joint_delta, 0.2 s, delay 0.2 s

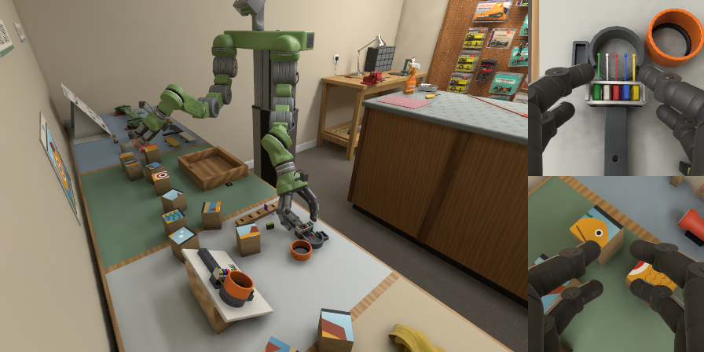R joints -25 40 30 49 78 139 -76, 674 -120 1024, 32 -64 -70, -89 -45 0, 22, tips 18 -19 147, 18 19 147, -18 20 146, -18 -20 146. L joints 32 32 41 31 132 86 -78, 619 647 926, 23 59 -78, 93 -36 0, 34, tips 18 25 146, 18 -25 147, -18 -44 147, -18 45 147. Torso joints 656. Base. Camera 1169 928 1430, -68 -54 -50, -62 79 0

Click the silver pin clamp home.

R500503497498501498502501t500500500i500500500m500501500r500499500 L501506492485515520490499t500500500i500500500m500499501r500500500 B500500500
